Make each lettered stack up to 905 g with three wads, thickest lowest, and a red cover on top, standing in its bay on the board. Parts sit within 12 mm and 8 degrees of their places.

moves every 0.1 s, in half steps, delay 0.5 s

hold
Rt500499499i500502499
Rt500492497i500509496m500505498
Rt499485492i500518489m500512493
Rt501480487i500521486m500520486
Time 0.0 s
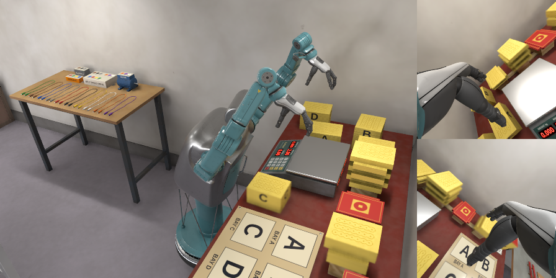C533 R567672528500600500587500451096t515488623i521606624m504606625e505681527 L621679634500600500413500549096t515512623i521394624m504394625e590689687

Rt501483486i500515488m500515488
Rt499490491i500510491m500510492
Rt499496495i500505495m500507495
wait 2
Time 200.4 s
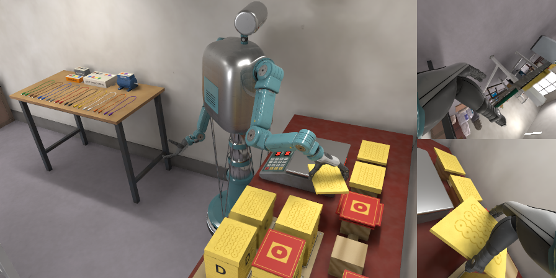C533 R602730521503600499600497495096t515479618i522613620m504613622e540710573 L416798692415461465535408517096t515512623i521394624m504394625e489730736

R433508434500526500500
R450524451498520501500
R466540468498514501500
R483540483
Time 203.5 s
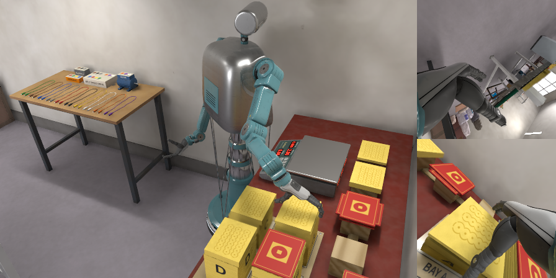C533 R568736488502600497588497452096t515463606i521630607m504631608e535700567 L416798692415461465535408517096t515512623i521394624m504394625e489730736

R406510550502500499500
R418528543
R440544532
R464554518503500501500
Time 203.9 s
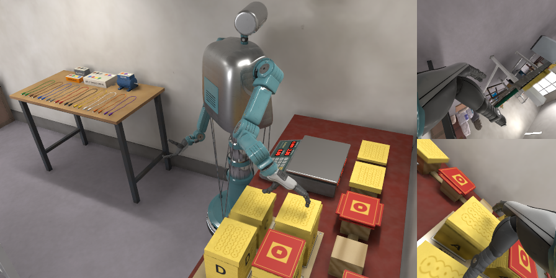C533 R551729496501600498588498452096t515463606i521630607m504631608e522701575 L416798692415461465535408517096t515512623i521394624m504394625e489731736

R484552508
R493542505
R498528501
R500512500
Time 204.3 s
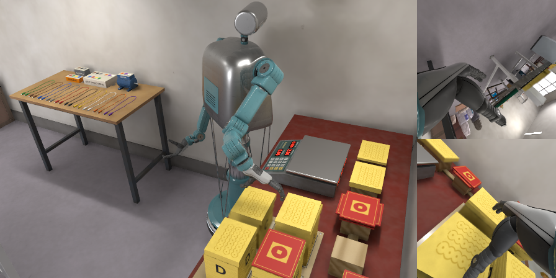C533 R532733507502600498588498452096t515463606i521630607m504631608e514704585 L416798692415461465535408517096t515512623i521394624m504394625e489731736

hold
R500500500
hold
R500504500t500505505i500494505m500494505
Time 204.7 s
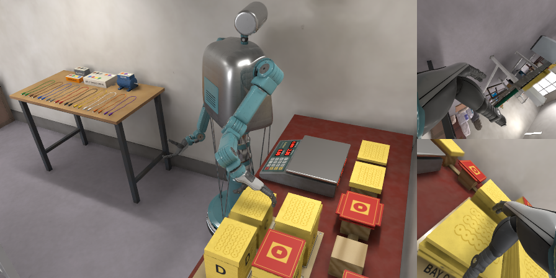C533 R529742509501600499588498452096t515463606i521630607m504631608e515705586 L416798692415461465535408517096t515512623i521394624m504394625e489731736

R500512500t500511509i500489509m500488509e508506499
R500514500500498500500t500512509i500488510m500488510e512508497
R500512500t500510507i500488509m500488509e506504500
Ri500487508m500488508
Rt500498499i500498500m500500499
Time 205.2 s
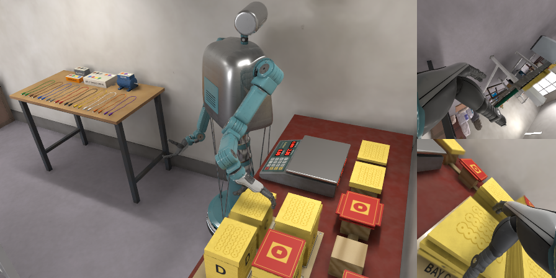C533 R529744509501600499588499452096t515463606i521630607m504631608e515706586 L416798692415461465535408517096t515512623i521394624m504394625e489731736

Rt500499498i500497500m500501498
Rt500502500i500498500m500502497
Rt500506503i500494503m500496502
Rt500508504m500495502
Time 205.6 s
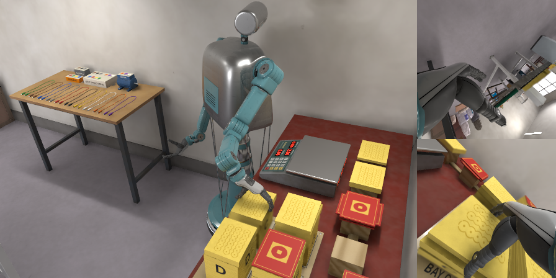C533 R529746509501600499588498453096t515473615i521617618m504617620e516707586 L416798692415461465535408517096t515512623i521394624m504394625e489730736

R500502500t500508504i500492504m500494503
Rt500509504i500491504m500494502
Ri500491504m500494502
R500500500
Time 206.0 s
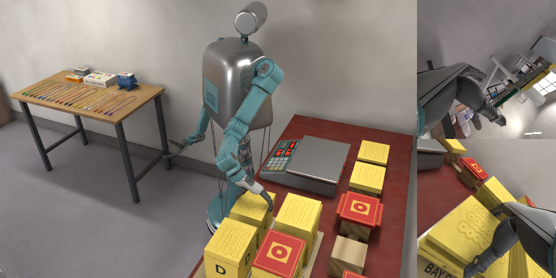C533 R529746509501600499588498453096t515474615i521616618m504617619e516707586 L416798692415461465535408517096t515512623i521394624m504394625e489730736

R500496500
R500492500
R496492501500502500500
R494496502499502498500
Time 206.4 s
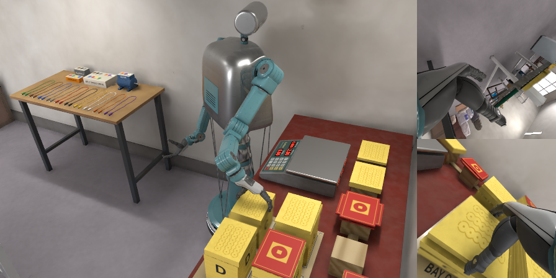C533 R529746509501600499588498453096t516476616i521614619m504614621e516707586 L416798692415461465535408517096t515512623i521394624m504394625e489730736

R494500500
hold
Rt498504501m500496501
R500500500
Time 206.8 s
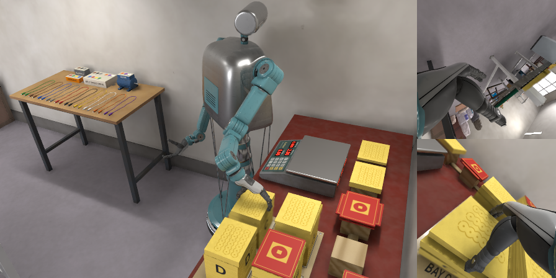C533 R529745509501600499588498452096t516479618i521613620m504612621e516707587 L416798692415461465535408517096t515512623i521394624m504394625e489730736

hold
hold
Rt502501501i500497501m500498500
Rt501500500i500501500m500501500
Rt499499499i500501499m500501499
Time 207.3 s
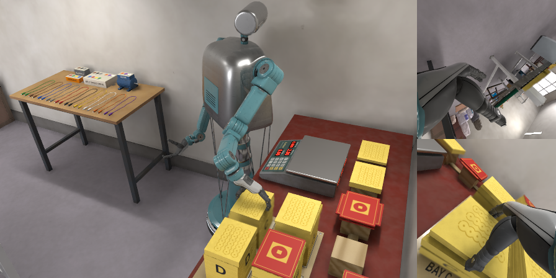C533 R528745509502600499588497452096t515480618i521612620m504612621e516706587 L416798692415461465535408517096t515512623i521394624m504394625e489730736

Rt503498499i500502499m500502499
Rt502497498i500502498m500502498
Rt500497498i500503498m500503498
R500498500t497492495i500509493m500510493
Rt497489492i500514489m500511492
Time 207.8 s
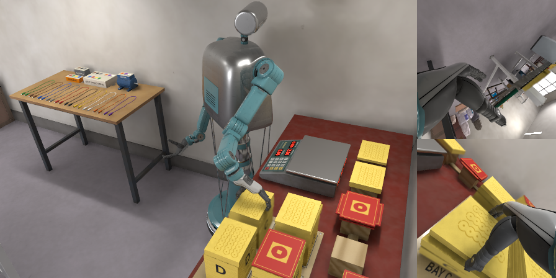C533 R528745509502600499588497452096t516479618i521614620m504613621e516707587 L416798692415461465535408517096t515512623i521394624m504394625e489730736

Rt499489491m500511491
Rm500508494
hold
hold
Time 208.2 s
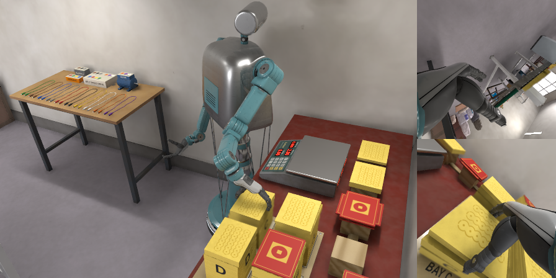C533 R528745509502600499588497452096t516475615i521618617m504617618e516706587 L416798692415461465535408517096t515512623i521394624m504394625e489730736

hold
hold
R501490502
R505472502
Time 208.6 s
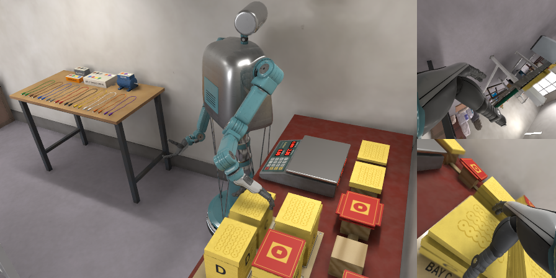C533 R528745509502600499588497452096t515464607i521629607m504629609e516706587 L416798692415461465535408517096t515512623i521394624m504394625e489730736

R517452506
R535436512
R560438521
R585456529
R600476536e527534513
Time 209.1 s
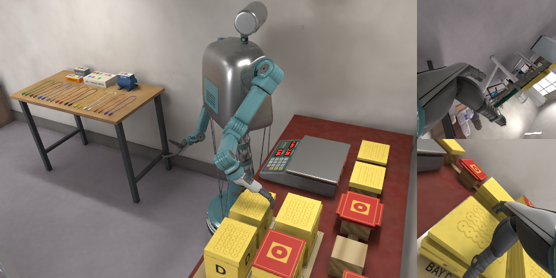C533 R528743509502600499588498452096t515464606i521629607m504630609e515706587 L416798692415461465535408517096t515512623i521394624m504394625e489730736

R605490538e535538512
R607498537e539536511
R607502537
R609506537
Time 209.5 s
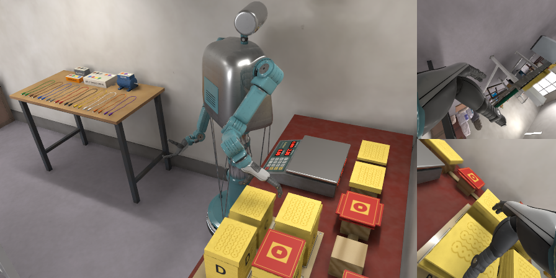C533 R540731513502600498588498452096t515464606i521629607m504630609e515708589 L416798692415461465535408517096t515512623i521394624m504394625e489730736

R608512539
R608516539
R607520537e553528505
R606522535e558528505
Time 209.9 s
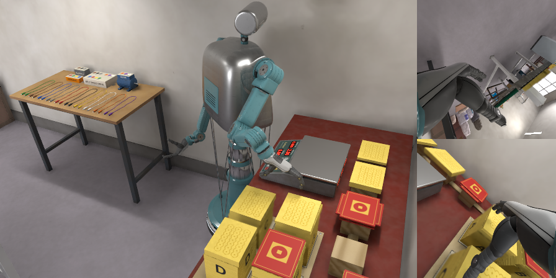C533 R560729520502600499588498452096t515464606i521629607m504630609e521714591 L416798692415461465535408517096t515512623i521394624m504394625e489730736

R605522536e556524506
R605520538e555518504
R605520538e557516503
R605522538e560514504
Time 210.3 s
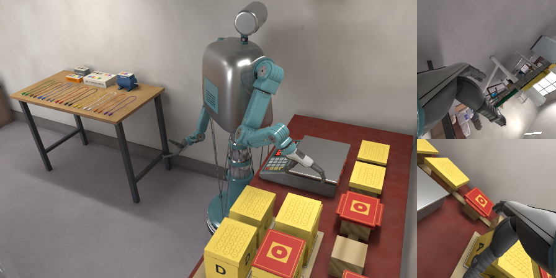C533 R583732529502600499588498452096t515464606i521630607m504630609e530719592 L416798692415461465535408517096t515512623i521394624m504394625e489730736

R605522538e562512504
R605522538e564510505
R606522535e566506504
R605522536e569502505
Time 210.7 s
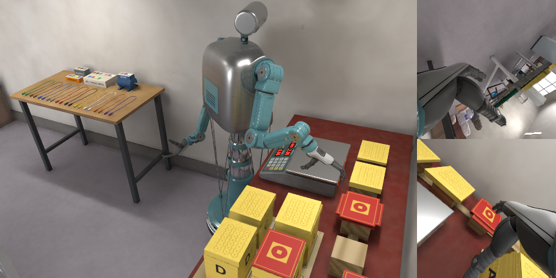C533 R609737538502600499588498452096t515464606i521630607m504630609e545725593 L416798692415461465535408517096t515512623i521394624m504394625e489730736

R605522538500498500500e569500507
R601522538
R595522534
R577526528
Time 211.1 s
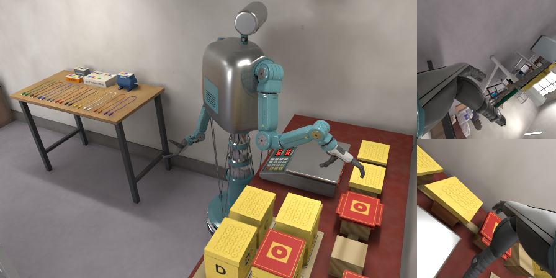C533 R629742545502600499588498452096t515464606i521630607m504630609e555727594 L416798692415461465535408517096t515512623i521394624m504394625e489730736

R556536521
R535538512
R520536507
R508526503
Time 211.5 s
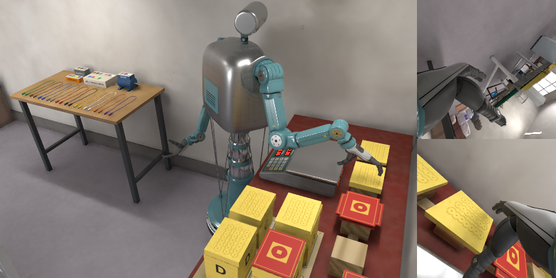C533 R651746552501600499588499453096t515464606i521630607m504630609e570727595 L416798692415461465535408517096t515512623i521394624m504394625e489730736

hold
hold
hold
R501510502500502500500t500505505i500494505m500494505
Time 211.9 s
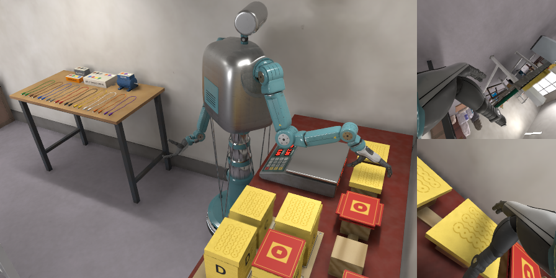C533 R662754556501600499588499453096t515464606i521630607m504630609e578727597 L416798692415461465535408517096t515512623i521394624m504394625e489730736

R499518503t500511509i500489509m500489509
R499516503t500512509i500488509m500488509
R498510501t500510507i500488509m500488509
R500504500t500503503i500490507m500488508
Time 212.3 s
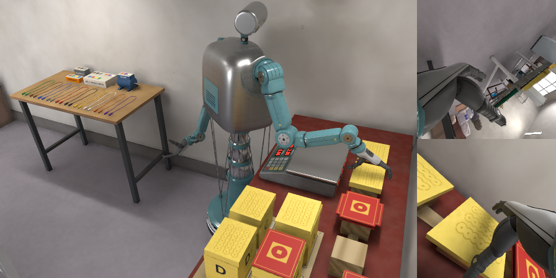C533 R662756556502600499588498453096t515464606i521630607m504630609e578727598 L416798692415461465535408517096t515512623i521394624m504394625e489730736

Rt500497498i500499500m500500499
Rt500500498i500498499
Rt500502499
Rt500506503i500493503m500495502
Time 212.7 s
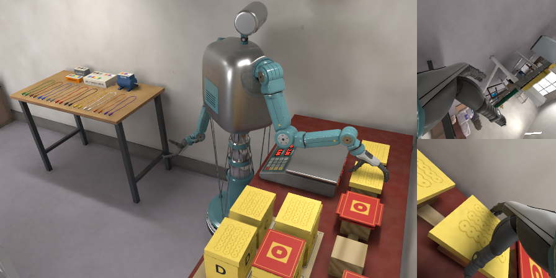C533 R662759557502600499588498452096t515472614i521619616m504619617e577728599 L416798692415461465535408517096t515512623i521394624m504394625e489730736

Rt501505503i500491505
Rt500504502i500489505m500493503
Rt499506503i499489505m500494503
R498500501
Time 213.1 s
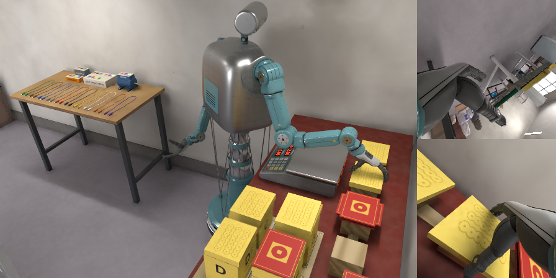C533 R662759557502600499588498452096t515472614i521618617m504618618e577728600 L416798692415461465535408517096t515512623i521394624m504394625e489730736

R497486499
R492468497
R479446491
R458436486
R432442475
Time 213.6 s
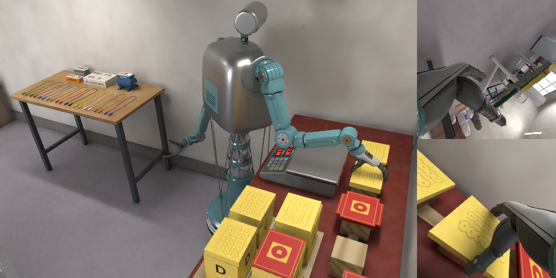C533 R662759557502600499588497452096t515476616i521615618m504615620e577728600 L416798692415461465535408517096t515512623i521394624m504394625e489730736

R412454468
R402462465
R401464466t500507503i500490504m500495502
R401464466
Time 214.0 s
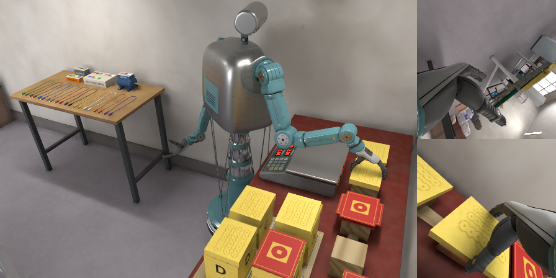C533 R660753556502600499588498452096t515478617i521613620m504613621e577727598 L416798692415461465535408517096t515512623i521394624m504394625e489730736

R402466463e449496490
R402466463
R402466465
R401466466
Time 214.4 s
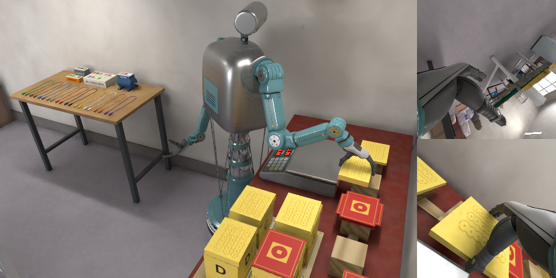C533 R643742550502600499588498452096t515479618i521612620m504612622e566727594 L416798692415461465535408517096t515512623i521394624m504394625e489730736

R400466464
R402466463t498505501
R402470463
R400478464
